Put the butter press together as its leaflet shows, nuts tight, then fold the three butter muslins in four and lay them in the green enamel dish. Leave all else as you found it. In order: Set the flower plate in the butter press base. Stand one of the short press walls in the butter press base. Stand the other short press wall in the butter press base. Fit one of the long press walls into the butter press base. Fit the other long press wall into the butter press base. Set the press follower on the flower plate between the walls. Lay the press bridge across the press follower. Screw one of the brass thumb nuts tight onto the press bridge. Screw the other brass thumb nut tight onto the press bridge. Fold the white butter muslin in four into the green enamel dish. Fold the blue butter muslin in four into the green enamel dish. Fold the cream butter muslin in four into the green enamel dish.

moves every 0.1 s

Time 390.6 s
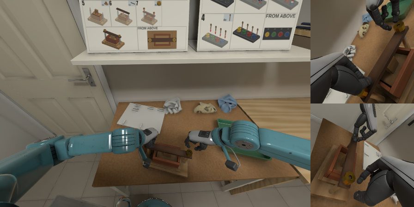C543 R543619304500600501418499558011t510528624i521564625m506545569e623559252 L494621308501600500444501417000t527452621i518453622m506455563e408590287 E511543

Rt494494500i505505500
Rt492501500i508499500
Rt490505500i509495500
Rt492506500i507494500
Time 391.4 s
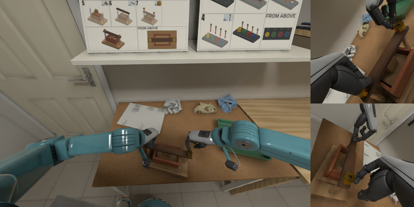C543 R543619304500600501418499558000t505538624i527553623m506545569e623559252 L494621308501600500444501417000t527452621i518453622m506455563e408590287 E511543

Rt506503500
Ri499500500
Rt502500500
hold
Ri499501500
Rt501499499
hold
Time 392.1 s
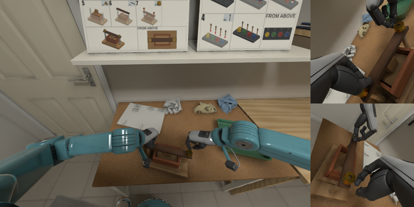C543 R543619304500600501418499558000t510540624i524552622m506545569e623559252 L494621308501600500444501417000t527452621i518453622m506455563e408590287 E511543

hold
Rt493492501i502508503
Rt491490501i504510502
Rt492490501i505510502
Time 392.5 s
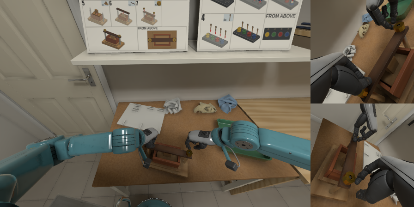C543 R543619304500600501418499558003t505534624i526559625m506545569e623559252 L494621308501600500444501417000t527452621i518453622m506455563e408590287 E511543

Rt495495500
Rt496499500i503501500
Rt496502500i503498500
Ri503498500
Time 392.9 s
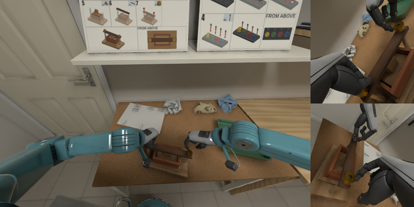C543 R543619304500600501418499558010t499529624i531563625m506545569e623559252 L494621308501600500444501417000t527452621i518453622m506455563e408590287 E511543

Rt500504500i501497500
Rt504506500i497494499
Rt508510499i494490497
Rt509510499i494489497
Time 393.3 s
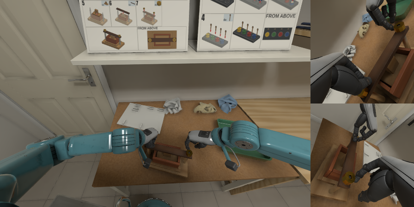C543 R543619304500600501418499558000t501536624i529557624m506545569e623559252 L494621308501600500444501417000t527452621i518453622m506455563e408590287 E511543

Rt508504500i496494499
hold
Ri499501500
hold
hold
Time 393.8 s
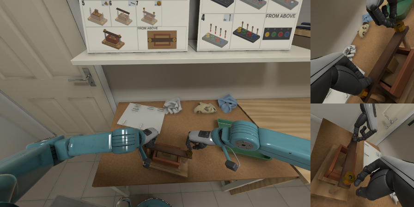C543 R543619304500600501418499558000t509540624i525552622m506545569e623559252 L494621308501600500444501417000t527452621i518453622m506455563e408590287 E511543

hold
Rt501499499i499501500
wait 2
Rt497499500i501502501
Rt492493501i504507502
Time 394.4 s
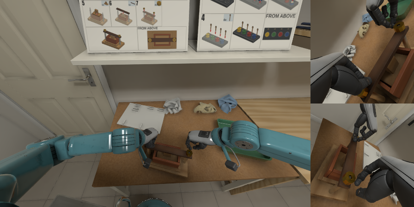C543 R543619304500600501418499558000t509538623i524554623m506545569e623559252 L494621308501600500444501417000t527452621i518453622m506455563e408590287 E511543

Rt490490501i506511502
Rt494490500i504510501
Rt502491500i498508501
Rt509493500i491506500
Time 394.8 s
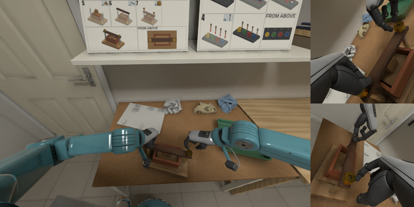C543 R543619304500600501418499558013t504527624i527565625m506545569e623559252 L494621308501600500444501417000t527452621i518453622m506455563e408590287 E511543

Rt512495500i488505500
Rt499501500i501500500
Rt501500500i498501501m500499503
Rt504499500i496502501m500499505
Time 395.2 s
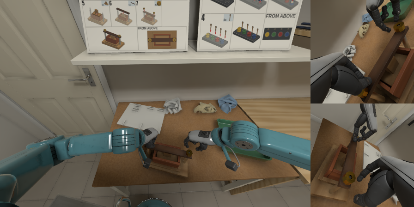C543 R543619304500600501418499558016t509525624i521569626m506544571e623559252 L494621308501600500444501417000t527452621i518453622m506455563e408590287 E511543

Ri494502500
Rt505507500i496498500
Rt502506500i498495500 Lt488509504i498491504m500501508
Lt488505504i498494504m500501512
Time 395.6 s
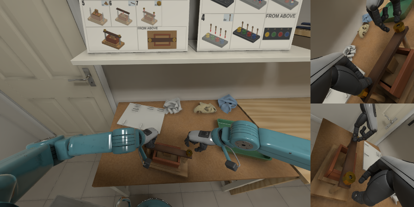C543 R543619304500600501418499558011t515529624i515567626m506544574e623560252 L495620308501600501444501417000t526455622i517452623m506456567e408590287 E511543

Rt500504500i499494500 Lm500501510
Rt500504500i500494500 L498507500i500499502
Ri501493500 L498507501t491494498i501506498m499500500
Rt500504500i501493500 L498507501t493483492i503516492m500500497
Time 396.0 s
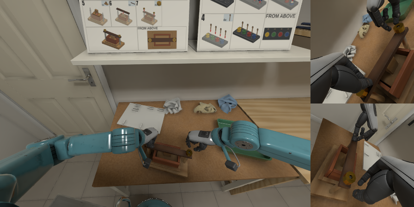C543 R543619304500600501418499558004t515533624i516560626m507544574e623560252 L495620308501600501444501417000t525455624i517451625m506456574e408590287 E511543

Rt500504500i501493500 L498506501t494474487i505525486
Rt500504500i501493500 Lm501500497
Rt500504500i501494499 L498505499t493478489i505523487m500500497
Rt500504500 Lm500500497
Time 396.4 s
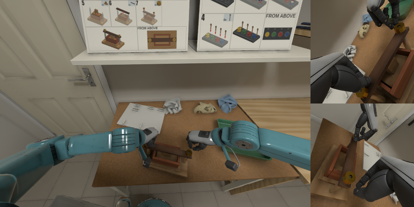C543 R543619304500600501418499558000t515538624i517552626m507544574e623559252 L494620308501600501444501417000t527451622i517453624m506456569e408590287 E511543

Rt500505500 Lm500500497
Rt500505500 Lm500500497
Rt500504499i500496499m500500499 Lm500500497
Rt500504498i500494498m500500497 Lm500500497
